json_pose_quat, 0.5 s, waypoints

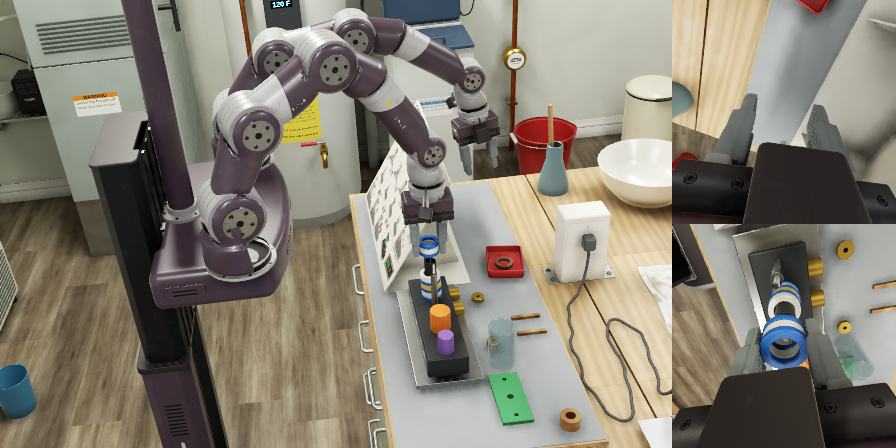R 420 -78 197, 0 1 -100, 100 0 0, 41. L 590 216 203, 12 0 -99, -98 -17 -12, 51. Base. Camera 221 -1419 1131, 1 84 -54, 99 -7 -9
{"right": {"position": [0.420, -0.078, 0.197], "rotation": [0.003, -0.709, -0.705, -0.003], "gripper": 0.041}, "left": {"position": [0.590, 0.216, 0.203], "rotation": [0.039, -0.763, 0.644, -0.045], "gripper": 0.051}, "base": [0.000, 0.000, 0.000]}

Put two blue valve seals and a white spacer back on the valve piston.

{"right": {"position": [0.421, -0.078, 0.156], "rotation": [0.001, -0.709, -0.705, -0.004], "gripper": 0.035}, "left": {"position": [0.590, 0.216, 0.202]}}
